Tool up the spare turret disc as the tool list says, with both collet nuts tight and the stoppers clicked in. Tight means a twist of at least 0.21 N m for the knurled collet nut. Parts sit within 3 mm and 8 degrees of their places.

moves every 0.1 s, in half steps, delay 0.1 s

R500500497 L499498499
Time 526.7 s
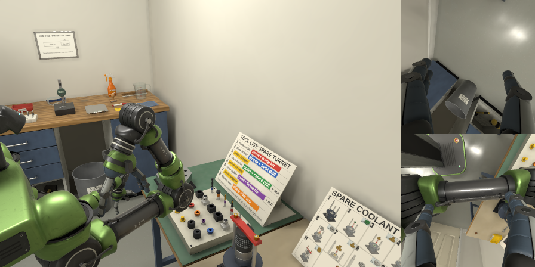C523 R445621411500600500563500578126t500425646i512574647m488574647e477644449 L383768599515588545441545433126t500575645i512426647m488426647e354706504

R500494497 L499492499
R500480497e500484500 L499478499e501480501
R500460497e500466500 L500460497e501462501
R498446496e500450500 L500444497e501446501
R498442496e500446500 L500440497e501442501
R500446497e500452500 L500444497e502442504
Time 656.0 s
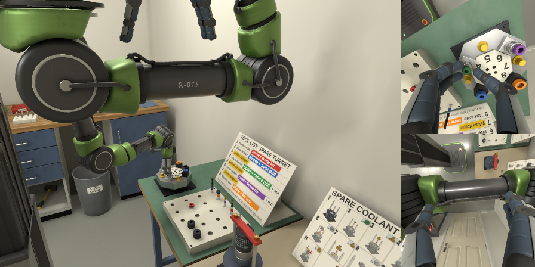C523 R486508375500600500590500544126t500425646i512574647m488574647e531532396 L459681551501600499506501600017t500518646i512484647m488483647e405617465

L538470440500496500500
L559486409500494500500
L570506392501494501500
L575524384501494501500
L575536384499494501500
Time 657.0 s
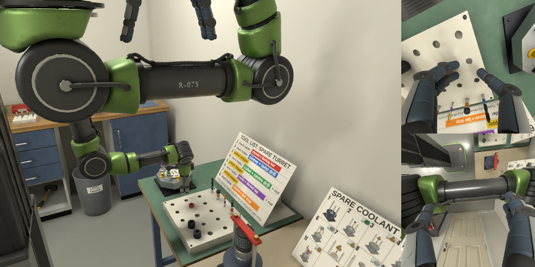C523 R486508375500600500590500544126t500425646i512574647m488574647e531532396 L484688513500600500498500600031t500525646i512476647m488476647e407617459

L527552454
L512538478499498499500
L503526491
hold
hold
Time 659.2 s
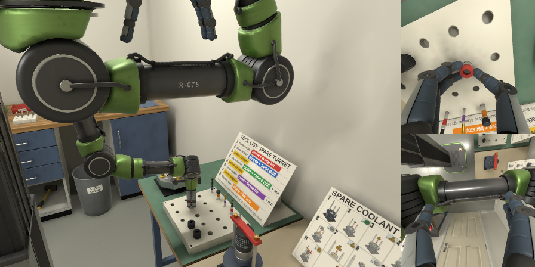C523 R486508375500600500590500544126t500425646i512574647m488574647e531532396 L489693506500600500497500600017t500517645i512482647m488483647e410617459

L484424590499500501500
L480436614
L477448625499500501500
L478460631
L478468631
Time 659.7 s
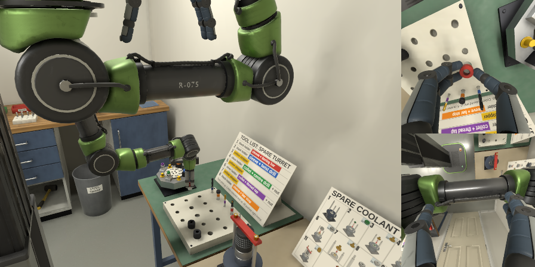C523 R486508375500600500590500544126t500425646i512574647m488574647e531532396 L486679526500600498497502600017t500517645i512482647m488483647e414616465

L476474632499500501500
L475478634
L475484634
L475492634500500500500
L477500625
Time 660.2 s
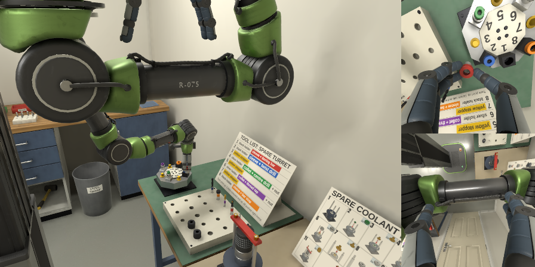C523 R486508375500600500590500544126t500425646i512574647m488574647e531532396 L482675554499600497497503600017t500517645i512482647m488483647e422611480

L480506614500500500500
L485516582
L490522551
L493522521
L497516506
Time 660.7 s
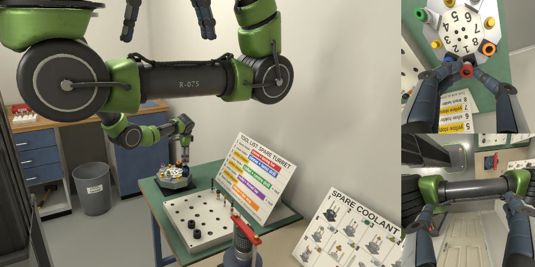C523 R486508375500600500590500544126t500425646i512574647m488574647e531532396 L479678574499600496497504600017t500517645i512482647m488483647e427605492

hold
hold
hold
hold
hold
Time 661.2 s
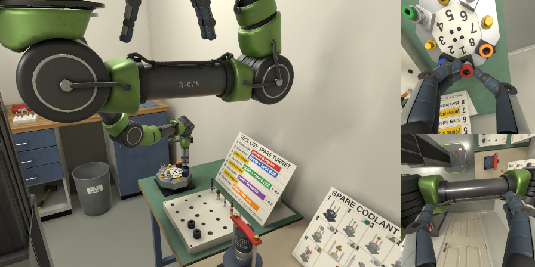C523 R486508375500600500590500544126t500425646i512574647m488574647e531532396 L479680574499600497497503600017t500517645i512482647m488483647e427605492

hold
L498498496t500494498i500507497
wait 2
L500498497499500499500
L500500497497500500500
L500504497
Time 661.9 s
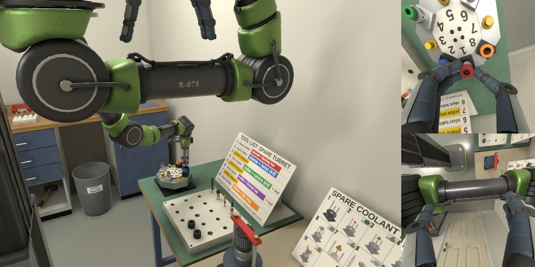C523 R486508375500600500590500544126t500425646i512574647m488574647e531532396 L479680574499600496497504600017t500517645i512482646m488483647e427605492

L498508496
L498514496
L498518496
L500520497
L498522496
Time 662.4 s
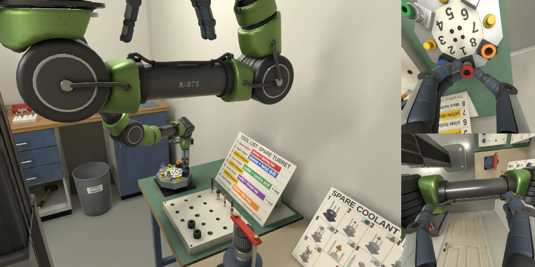C523 R486508375500600500590500544126t500425646i512574647m488574647e531532396 L479683574499600495497505600017t500518645i512483646m488484647e428604493

hold
L497504497
hold
hold
hold
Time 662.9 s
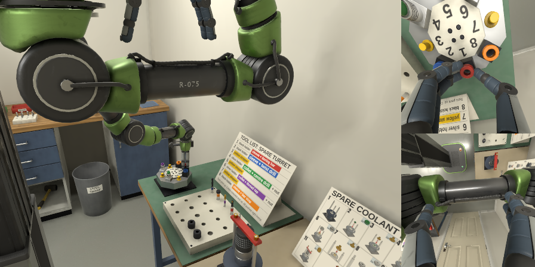C523 R486508375500600500590500544126t500425646i512574647m488574647e531532396 L479685574499600495497505600017t500518645i512483646m488484647e428604493

Lt500495499i500504499m500505498
Lt500498500i500501500m500502500
Lt500501500i500499500m500499500
Lt500502500i500498500m500497500
Lt500503500i500496500m500496500
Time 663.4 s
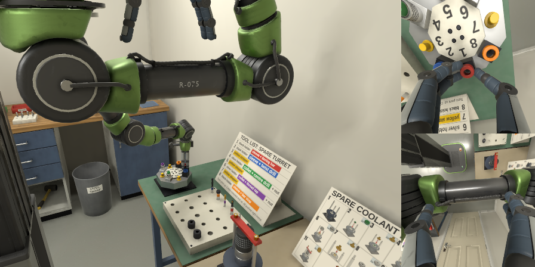C523 R486508375500600500590500544126t500425646i512574647m488574647e531532396 L479685574499600495497505600020t500519646i512482646m488483647e428604493

Lt500503500i500496500m500496500
Li500498500m500497500
Lm500497500
Lt500501499m500499499
hold
L499496499
L500486497
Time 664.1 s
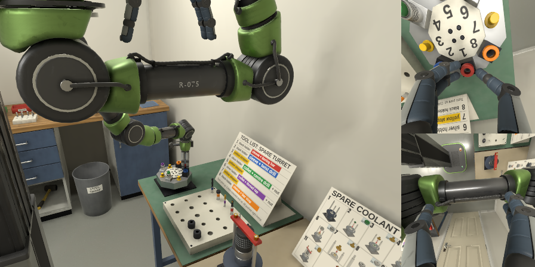C523 R486508375500600500590500544126t500425646i512574647m488574647e531532396 L479685574499600495497505600027t500523645i512478646m488478646e428604493

L504472493t500496500i500504500m500504500
L518458473500502500500i500505500
L536448448500506500500m500504500
L556452421500510500500
L571456402501512499500t500499500
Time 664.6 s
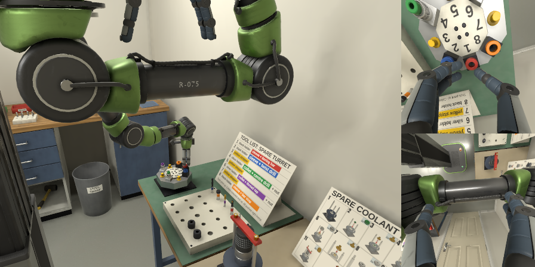C523 R486508375500600500590500544126t500425646i512574647m488574647e531532396 L484677568499600496500504600019t500519645i512483646m488482646e427606488

L578468392501512499500t500497499i500502499m500502499
L579476388501512499500t500501500i500499500m500499500
L582484388501512499500t500498499i500502499m500502499
L582488388501512499500t500495498i500504499m500504499
L582492388501512499500
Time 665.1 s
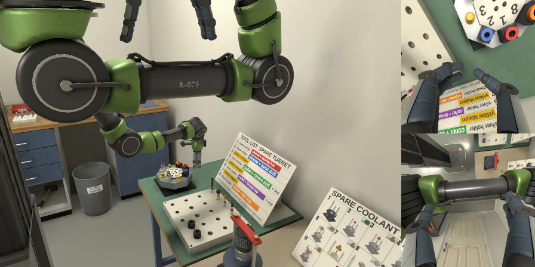C523 R486508375500600500590500544126t500425646i512574647m488574647e531532396 L499673547499600497508503600017t500518645i512484646m488483646e429609478

L582494388501512499500t500496499
L582500388501512499500t500504502i500497501m500498501
L582504388501512499500
L581512389501512499500
L578520392501512499500m500498501
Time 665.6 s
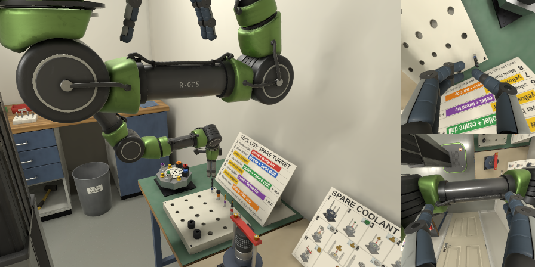C523 R486508375500600500590500544126t500425646i512574647m488574647e531532396 L516673524500600499516501599015t500517645i512484646m488484646e435608471

L567534404500512500500
L556548421500510500500
L534568450
L516580474
L503576491
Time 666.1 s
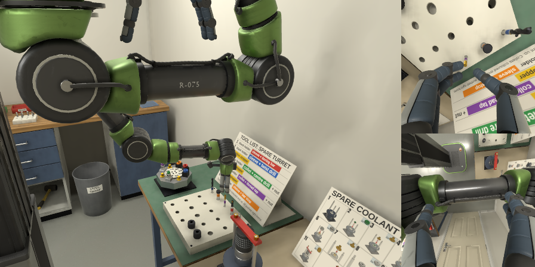C523 R486508374500600500590500544126t500425646i512574647m488574647e531532396 L528682507499600500523500597017t500518645i512483646m488483647e444604467

L497562497500500497500
L497540500
L494524500
L497510500
hold
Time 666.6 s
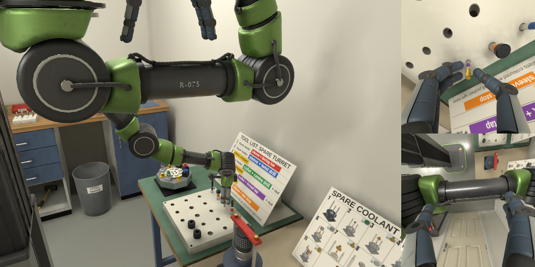C523 R486508375500600500590500544126t500425646i512574647m488574647e531532396 L529693506500600500523500597017t500518645i512483646m488483647e448602468

hold
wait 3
L497498500
L496498502
hold
hold
